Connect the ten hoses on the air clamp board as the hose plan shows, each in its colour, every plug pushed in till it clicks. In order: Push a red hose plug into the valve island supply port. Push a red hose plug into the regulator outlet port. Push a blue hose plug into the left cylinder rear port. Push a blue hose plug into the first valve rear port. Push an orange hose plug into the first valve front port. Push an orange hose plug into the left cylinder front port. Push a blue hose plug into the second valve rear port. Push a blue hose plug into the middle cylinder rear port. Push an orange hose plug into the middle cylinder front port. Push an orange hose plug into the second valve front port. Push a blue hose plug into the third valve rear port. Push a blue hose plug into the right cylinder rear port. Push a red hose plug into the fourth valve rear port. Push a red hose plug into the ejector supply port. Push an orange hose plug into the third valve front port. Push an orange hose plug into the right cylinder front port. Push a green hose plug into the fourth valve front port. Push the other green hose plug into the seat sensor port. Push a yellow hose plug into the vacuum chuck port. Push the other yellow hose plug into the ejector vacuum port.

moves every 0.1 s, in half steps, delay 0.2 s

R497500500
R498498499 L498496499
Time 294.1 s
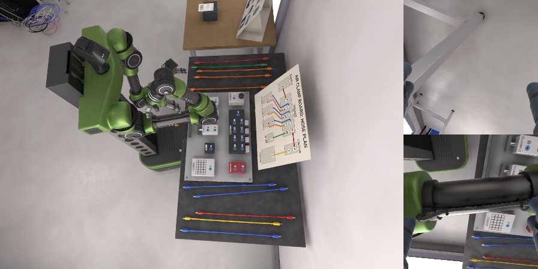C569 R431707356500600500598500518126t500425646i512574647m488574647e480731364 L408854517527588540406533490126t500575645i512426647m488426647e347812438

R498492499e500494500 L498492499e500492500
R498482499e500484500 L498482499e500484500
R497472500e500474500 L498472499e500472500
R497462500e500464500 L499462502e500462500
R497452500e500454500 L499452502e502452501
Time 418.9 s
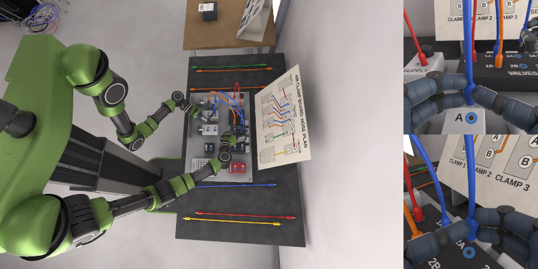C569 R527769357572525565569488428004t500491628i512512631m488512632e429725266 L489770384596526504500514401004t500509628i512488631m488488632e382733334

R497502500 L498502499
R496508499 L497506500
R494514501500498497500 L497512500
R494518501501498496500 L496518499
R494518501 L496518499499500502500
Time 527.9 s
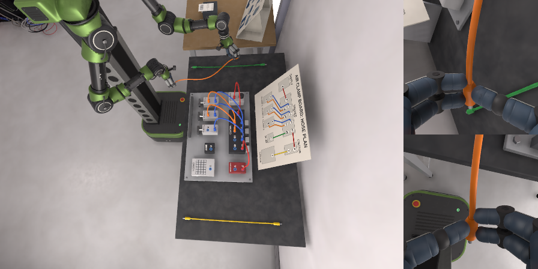C569 R421782444536592486522477405004t500490627i512511631m488512632e335719383 L522765475549558435456581539004t500509627i512488631m488488632e416730521

R535434474496484452500t500507496i500493496m500491494 L434396520436462514500
R540432480498486450500 L427396523437462517500
R545432487500490450500 L422400523440460519500
R548432494504492452500 L416406524442460523500
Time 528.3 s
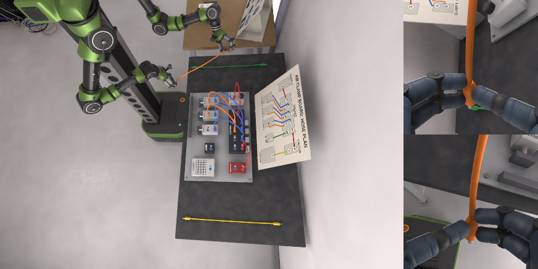C569 R427772439559580489523470408004t500490627i512511631m488512632e326712380 L513748478561538431446584499004t500509627i512488631m488488632e403734525

R551436499507496455500t500508496i500492496m500490494 L412414523444460528500
R555438504508500456500t500507496i500493496m500491494 L409422524446460532500
R558446507512504459500 L411434520449460534500
R558454507514506463500t500508496i500492496m500490494 L415444518453462535500
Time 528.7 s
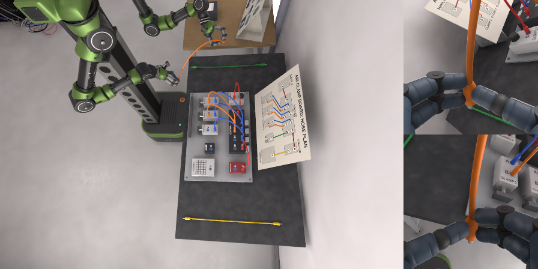C569 R436760438580560494518467407004t500490627i512511631m488512632e321709382 L499732482573525437440568457004t500509627i512488631m488488632e387736526

R554464506514508468500t500507496i500493496m500491494 L428458515460468532500
R546472502512508474500 L440468512468474529500
R530482503 L461482508t500491495i500510495m500511494
L479492504490492510500t500493496i500508496m500509495
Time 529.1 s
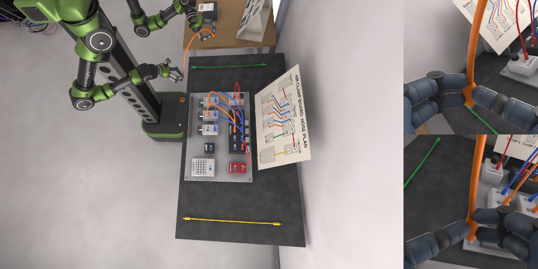C569 R444753439588546494509470405004t500490627i512511631m488512632e322711386 L488725485580525445440546434004t500509627i512488631m488488632e373735526

R506496502
R502500501501500498500
hold
hold
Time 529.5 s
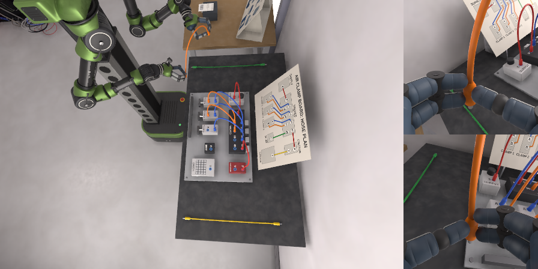C569 R448751439591542494506472404004t500490627i512511631m488512632e322711387 L484723486581527448441538429004t500509627i512488631m488488632e370735526

hold
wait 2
L502500501
hold
hold
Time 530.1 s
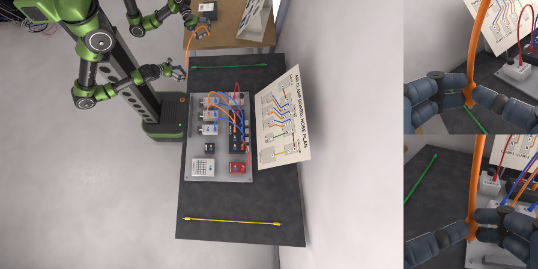C569 R448752439591542494506473404004t500490627i512511631m488512632e322711387 L484723486581527448441538429004t500509627i512488631m488488632e370735526

L500500500
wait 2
B500498500
B501494500
B501486500
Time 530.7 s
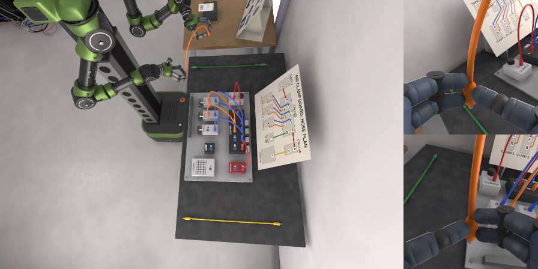C569 R448752439591542494506473404004t500490627i512511631m488512632e322711387 L484723486581527448441538429004t500509627i512488631m488488632e370735525

B502478500
B502471500
B503464500
B503457500
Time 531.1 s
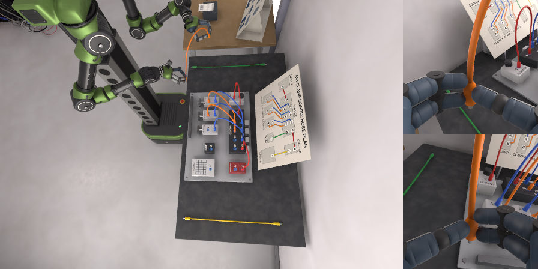C569 R448752430591542494506473404004t500490627i512511631m488512632e322711379 L485723476581527448441538429004t500509627i512488631m488488632e370735517

B503451500
B504446501
B505441501
B505437500
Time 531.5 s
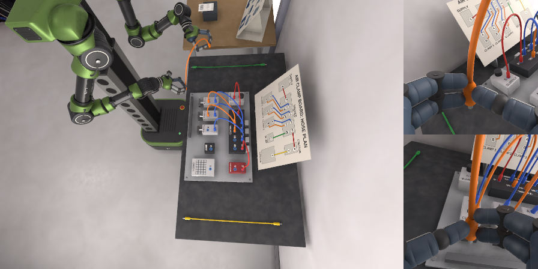C569 R448751409591542494506473404004t500490627i512511631m488512632e323711359 L485723456581527448441538428004t500509627i512488631m488488632e371735498

B505433500
B505431500
B505429501
B505428500
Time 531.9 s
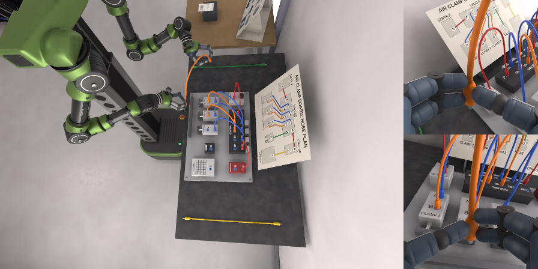C569 R449752381591542494506473404004t500490627i512511631m488512632e323711332 L486723428581527448441538429004t500509627i512488631m488488632e371735471

B506427500
B506428500
B505429501
B505431501
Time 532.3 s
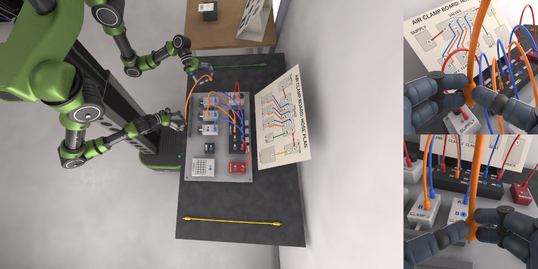C569 R449752355591542494506473404004t500490627i512511631m488512632e324711302 L486723401581527448441538428004t500509627i512488631m488488632e372735441

B505434500
B505438500
B504443500
B504448500
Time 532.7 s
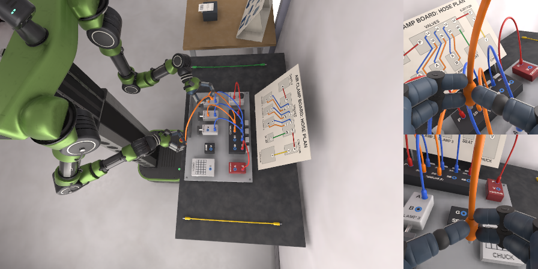C569 R450752327591542494507473404004t500490627i512511631m488512632e325711275 L487723374581527448441538428004t500509627i512488631m488488632e372735414

B503454500
B503460500
B502467501
R499498504 B502473500
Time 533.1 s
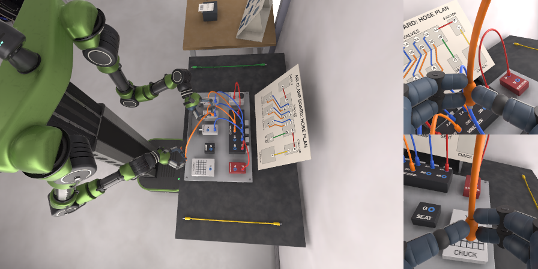C569 R450752308591542494507473404004t500490627i512511631m488512632e325711255 L487723354581527448441538428004t500509627i512488631m488488632e373735394

B501481500
B501488500
hold
hold
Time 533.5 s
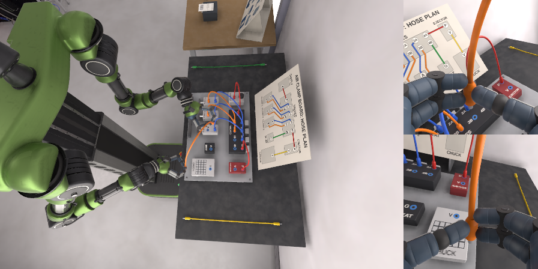C569 R451752299591542495507473404004t500490627i512511631m488512632e325711247 L487723345581527448442538428004t500509627i512488631m488488632e373735386

hold
hold
hold
hold
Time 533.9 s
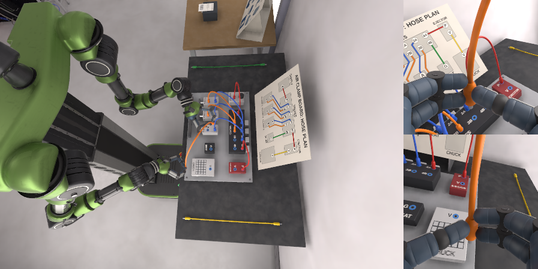C569 R451751300591542494507473404004t500490627i512511631m488512632e325711247 L487723346581527448442538428004t500509627i512488631m488488632e373735385

R521500506504500498500 L494512505495490504500
R547502518508498496500 L489528512488482506500
R580508534512494494500 L481548518481470508500
R604516549513488493500 L479560521476466509500
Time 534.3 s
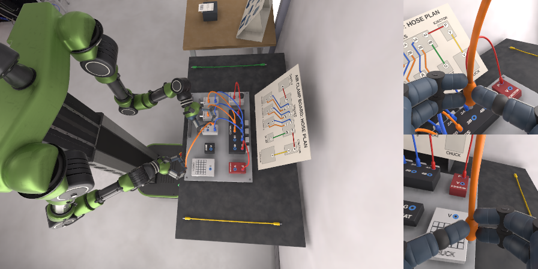C569 R453752300591541495506474404004t500490627i512511631m488512632e326713249 L487725347583527451444536425004t500509627i512488631m488488632e370734385

R622528561514480491500 L477568523474462508500
R633536569513474490500t500508496i500492496m500490494 L479574521475462506500
R639540576510470490500t500509494i500491495m500489493 L480578523478464503500
R639540581508468489500t500510494m500488493 L482580524482466501500
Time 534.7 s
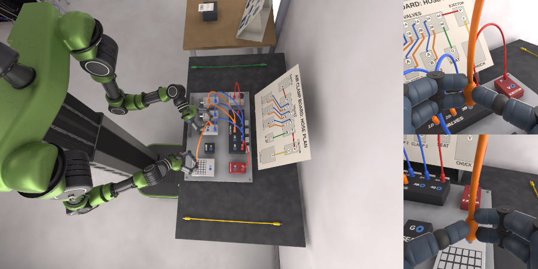C569 R473756310593536508515481403004t500490628i512511631m488512632e340725262 L483736351591525466460521411004t500509627i512488631m488488632e356731386

R637538587507464490500t500511493i500490494m500488492 L481584525487468500500
R634534592507464490500 L481586525490470500500
R630530597507462490500 L478592529493472500500
R623528602507462490500 L477596530494472501500
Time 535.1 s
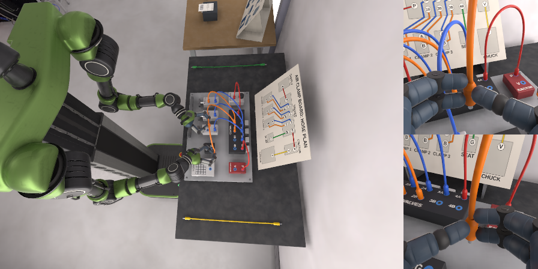C569 R493762323592531524530484406004t500491627i512511631m488512632e364734271 L481748354595523478475514404004t500509627i512488631m488488632e347727388

R608524595508464493500 L477594530497476500500
R588522585506468495500 L479588527500480500500
R559522565504476498500 L485574523501484498500
R536524545501484498500 L488560516
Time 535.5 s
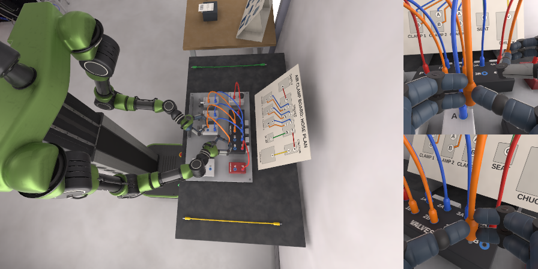C569 R511766339587525543547486413004t500491627i512511631m488512632e389736277 L478762359597522491488512401004t500509627i512488631m488488632e343725391

R516518525 L491538508
Rt500509495i500491495m500489493
Rt500507496i500493496m500491494
L497500500
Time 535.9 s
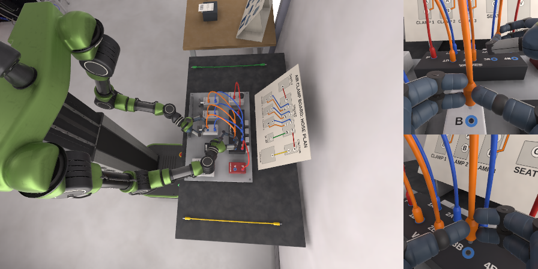C569 R516770345584524549553486416004t500490627i512511631m488512632e397735280 L477770361597522495492512401004t500509627i512488631m488488632e344725391

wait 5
L497498498
hold
hold
hold
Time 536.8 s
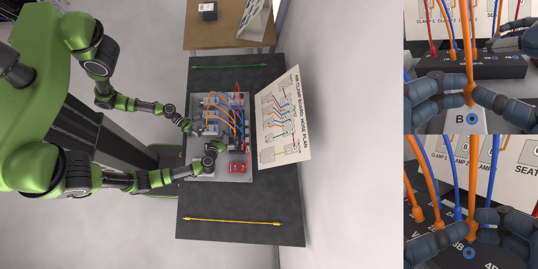C569 R516770345584524549553486416004t500490627i512511631m488512632e397735280 L477770361597522495492512401004t500509627i512488631m488488632e344725391

R498502499 L497502500
R498506499 L497508500501498498500
R498512499 L498514499
R497516500500500503500 L500518500
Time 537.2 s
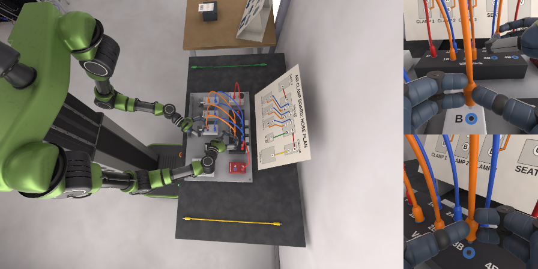C569 R516770345584524549553486416004t500490627i512511631m488512632e397735280 L477771361597522496493512401004t500509627i512488631m488488632e344725391

R497518500 L500520500500500497500
R497516500 L500518500
R497514500 L498516499
R497514500 L498514499
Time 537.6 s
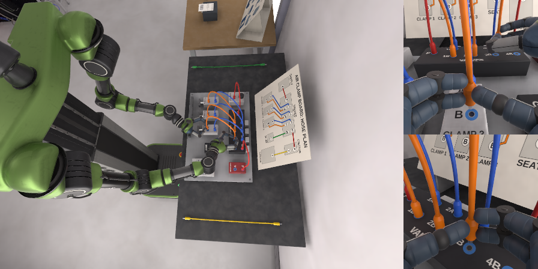C569 R516773345583525549553487416004t500490627i512511631m488512632e398734280 L477774361598521496493513401004t500509627i512488631m488488632e345726392

R497514500 L497514498
R497512500 L497512500
R498512499 L497512500
R498510499 L497512500
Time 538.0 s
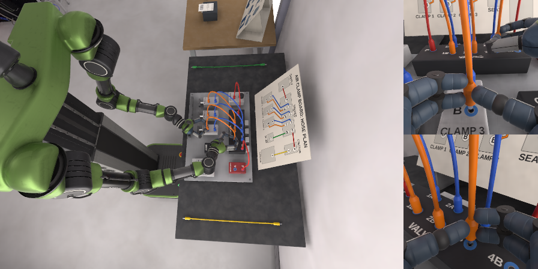C569 R516775345583525549553487416004t500490627i512511631m488512632e399734280 L477776361598520496493512401004t500509627i512488631m488488632e346726392

R498510499 L498512499
R498512499 L498514499t500491495i500509495m500510494
R498516499 L497516500t500490494i500510494m500511493
R498518499t500508495i500492495m500490493 L497516500t500489493i500511494m500512493
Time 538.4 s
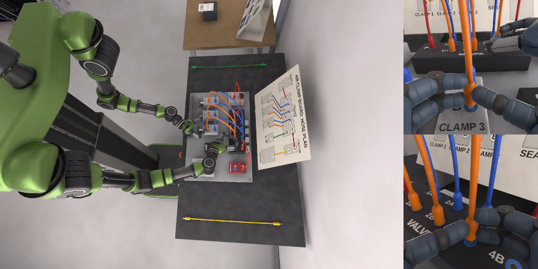C569 R516777345583525549553487416004t500490627i512511631m488512632e399734281 L477778361598520496493512401004t500509628i512488631m488488632e347727391

R498518499t500510494i500491495m500489493 L497518500
R498518499t500511493i500490494m500488492 L499520502
R498522499 L500522500
R498522499 L500522500
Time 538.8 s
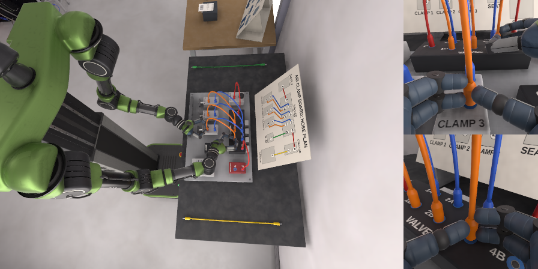C569 R516778345584525549553486416004t500491627i512511631m488512632e400734281 L477779361598520496493512401004t500509627i512488631m488488632e347727391

R498520499 L500518500
R498516499
hold
hold
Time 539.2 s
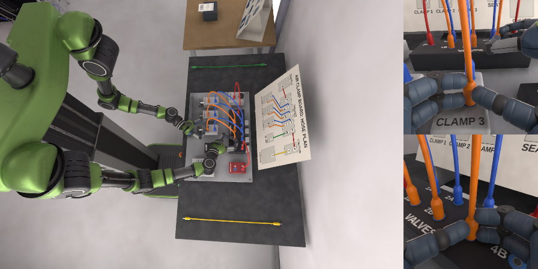C569 R516779345584524549553486416004t500491627i512512631m488512632e401734281 L477780361598519496493513401004t500509627i512488631m488488632e348727391

hold
R498504499 L497506500
R498494499 L497496500
R498492499 L497492500
hold
Rt500509495i500491495m500489493
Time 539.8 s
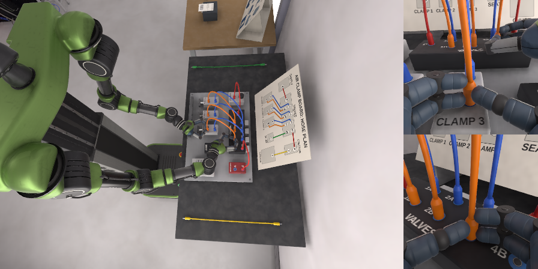C569 R516779345583525549553487416004t500491627i512511631m488512632e400734281 L477780361598520496493512401004t500509627i512488631m488488632e347727391

Rt500508496i500492496m500490494
Rt500509495i500491495m500489493
Rt500510494m500488493 L498494499501500498500
Rt500511493i500490494
hold
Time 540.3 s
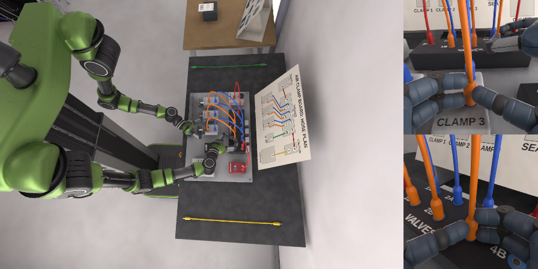C569 R516779345583526549553487416004t500490627i512511631m488512632e400734281 L477780361598521496493512401004t500509627i512489631m488488632e347727391

R497500500 L497500500
R497508500 L497510500
R497514500 L497514500
L497516500
R498510499t500510494i500491494 L497512500
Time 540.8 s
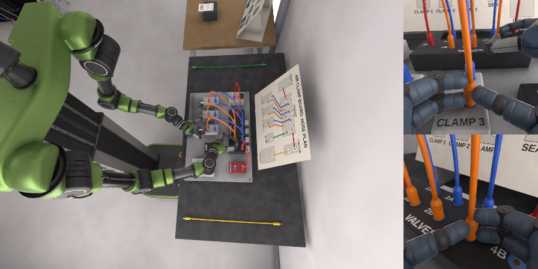C569 R516779345584525549553487416004t500491627i512511631m488512632e400734281 L477780361598519496493513401004t500509627i512489631m488488632e347727391

R498504499t500511494i500490494 L499506502
R498502499t500509495i500491495m500489493 L497504500t500491494i500509494m500510493
Rt500501498i500498497m500497496 Lt500499499i500502497m500503496
Rt500492501i500506499m500505498 Lt500508502i500494499m500495498
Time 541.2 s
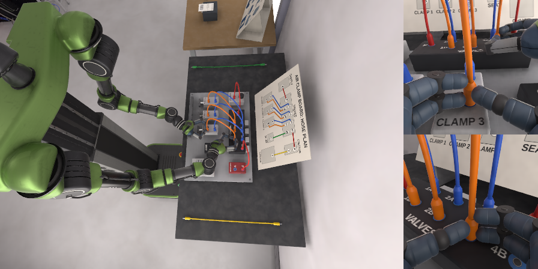C569 R516779345583525549553487416004t500491627i512511631m488512632e400734281 L477780361598520496493513401004t500509627i512489631m488488632e348727391

Rt500489503i500508500m500508499 L497504500t500512503i500492500m500492499
Rt500488503i500508500m500509500 Lt500512502i500492500m500492500
Rt500494502m500505501 Lt500506501
Rt500498500i500502500m500502500 Li500498500m500498500
